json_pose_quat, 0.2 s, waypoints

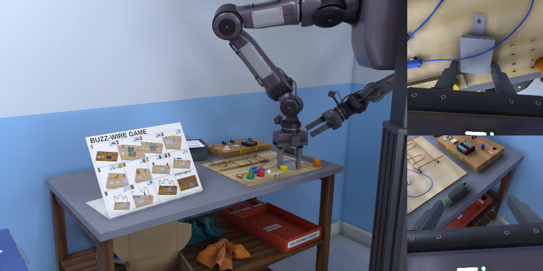R 447 186 88, 1 84 -54, 100 -1 0, 110. L 166 306 25, 0 0 -100, 32 -95 0, 57. Base. Camera -1231 496 459, 97 8 -23, 8 -100 0
{"right": {"position": [0.447, 0.186, 0.088], "rotation": [0.336, -0.625, -0.618, -0.338], "gripper": 0.110}, "left": {"position": [0.166, 0.306, 0.025], "rotation": [0.000, 0.987, 0.161, -0.001], "gripper": 0.057}, "base": [0.000, 0.000, 0.000]}

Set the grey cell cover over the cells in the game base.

{"left": {"position": [0.166, 0.306, 0.024], "rotation": [0.000, 0.987, 0.163, -0.001], "gripper": 0.045}}
